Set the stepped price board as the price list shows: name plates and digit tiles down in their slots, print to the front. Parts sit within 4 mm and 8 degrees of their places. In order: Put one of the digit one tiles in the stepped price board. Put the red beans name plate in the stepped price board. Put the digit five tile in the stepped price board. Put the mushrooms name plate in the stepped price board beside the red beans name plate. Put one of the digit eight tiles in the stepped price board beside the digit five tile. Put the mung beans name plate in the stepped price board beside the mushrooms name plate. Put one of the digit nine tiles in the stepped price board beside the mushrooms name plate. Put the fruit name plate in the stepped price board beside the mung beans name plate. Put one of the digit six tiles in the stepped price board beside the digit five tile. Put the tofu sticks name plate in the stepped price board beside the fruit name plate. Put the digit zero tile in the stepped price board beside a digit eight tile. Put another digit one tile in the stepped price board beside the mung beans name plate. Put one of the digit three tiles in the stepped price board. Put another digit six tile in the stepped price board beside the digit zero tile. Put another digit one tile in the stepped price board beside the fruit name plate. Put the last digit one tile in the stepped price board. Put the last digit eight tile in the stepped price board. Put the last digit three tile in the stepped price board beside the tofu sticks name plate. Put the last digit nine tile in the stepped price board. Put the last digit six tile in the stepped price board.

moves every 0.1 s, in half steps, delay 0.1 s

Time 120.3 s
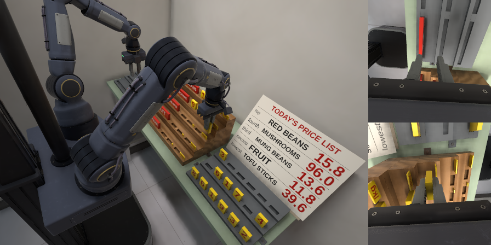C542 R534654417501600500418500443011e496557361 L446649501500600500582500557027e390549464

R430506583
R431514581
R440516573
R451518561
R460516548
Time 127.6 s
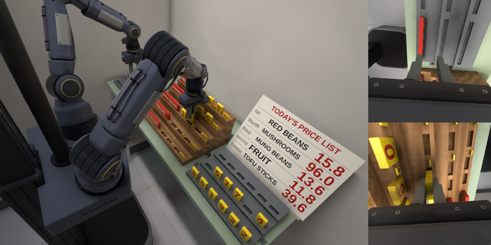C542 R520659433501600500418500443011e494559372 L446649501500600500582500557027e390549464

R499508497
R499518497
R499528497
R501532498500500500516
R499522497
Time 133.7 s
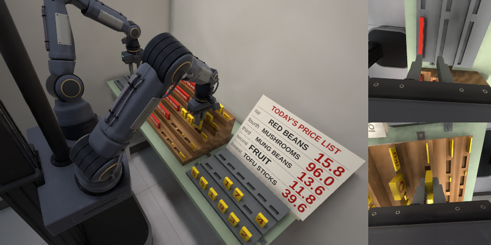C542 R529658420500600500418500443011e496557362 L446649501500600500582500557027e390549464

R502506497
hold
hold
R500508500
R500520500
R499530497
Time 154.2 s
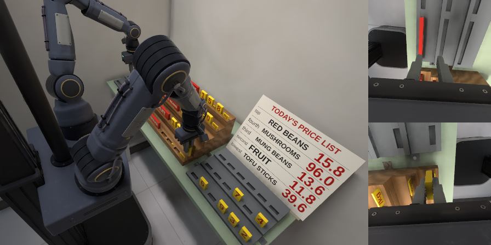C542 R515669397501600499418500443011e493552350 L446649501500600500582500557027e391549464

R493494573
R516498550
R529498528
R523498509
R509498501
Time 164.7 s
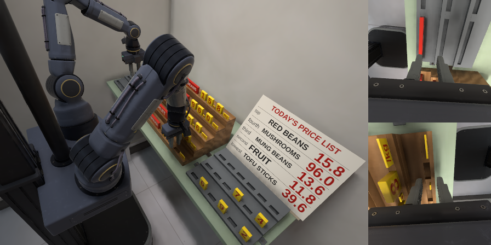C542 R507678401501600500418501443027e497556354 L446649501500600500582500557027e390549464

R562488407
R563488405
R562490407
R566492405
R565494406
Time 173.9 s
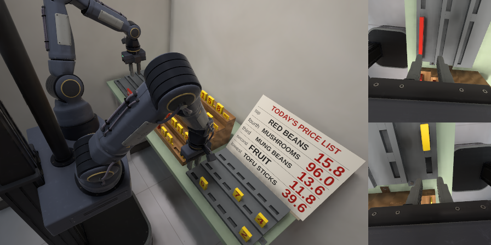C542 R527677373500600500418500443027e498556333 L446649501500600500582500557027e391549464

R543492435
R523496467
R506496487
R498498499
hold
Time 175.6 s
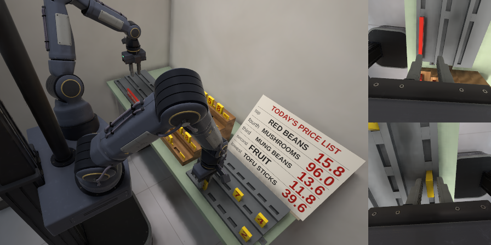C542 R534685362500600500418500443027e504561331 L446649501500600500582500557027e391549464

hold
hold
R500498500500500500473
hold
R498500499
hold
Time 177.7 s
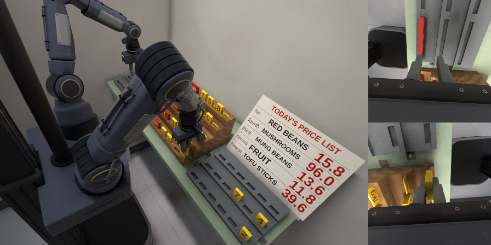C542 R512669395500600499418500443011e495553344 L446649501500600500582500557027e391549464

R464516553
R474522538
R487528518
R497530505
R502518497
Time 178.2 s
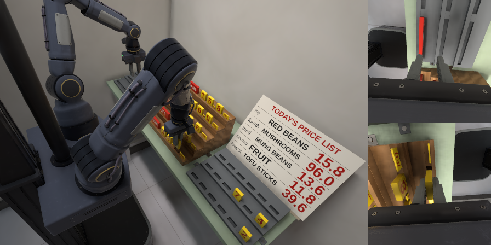C542 R507675404500600500418500443011e498557354 L446649501500600500582500557027e390549464

R501506496
hold
hold
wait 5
R499510497
R499522497
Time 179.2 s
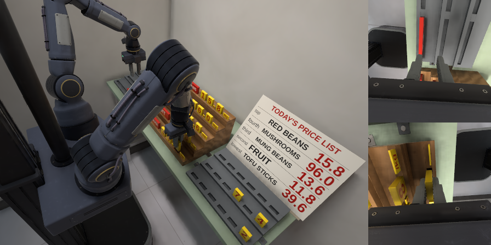C542 R507677404500600500418500443011e499557355 L446649501500600500582500557027e390549464

R498530499
R498532499501500498516
R498522499
hold
hold
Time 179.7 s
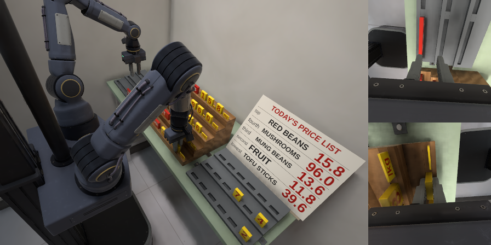C542 R507683404501600500418501443015e501560359 L446649501500600500582500557027e390549464

hold
hold
R501494496
R507476483
R516454470
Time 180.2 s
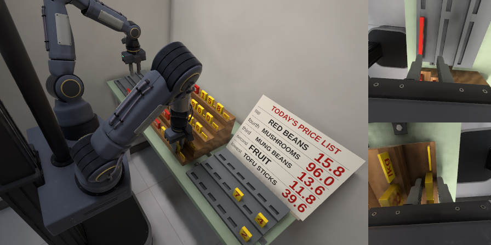C542 R507681403501600500418501443027e500559357 L446649501500600500582500557027e390549464

R526438455
R532430447
R538426441
R539428440
R541430441
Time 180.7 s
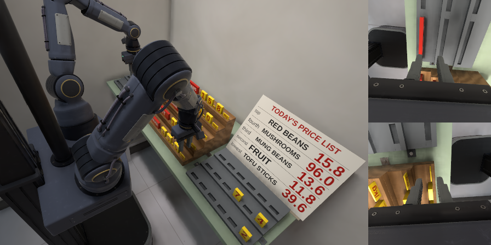C542 R516663389501600500418501443027e492551337 L446649501500600500582500557027e391549464

R540434445
R533446452
R526456462
R516474477
hold
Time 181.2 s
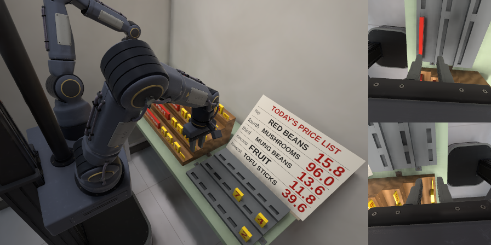C542 R524650378501600501418501443027e483548328 L446649501500600500582500557027e391549464

R499498497
R498498499
hold
hold
hold
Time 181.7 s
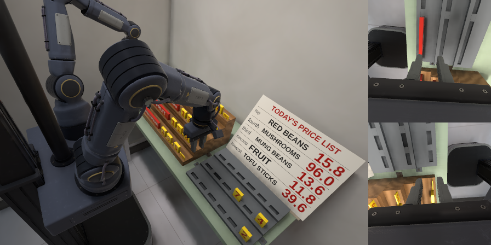C542 R525650378501600500418501443027e483548328 L446649501500600500582500557027e391549464

hold
hold
hold
hold
hold
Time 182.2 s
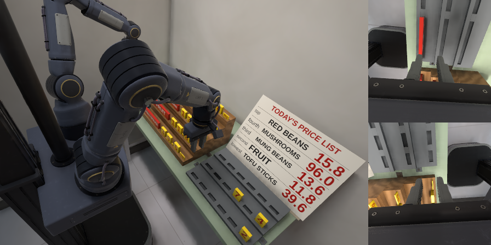C542 R525650378501600500418501443027e483548328 L446649501500600500582500557027e391549464

done
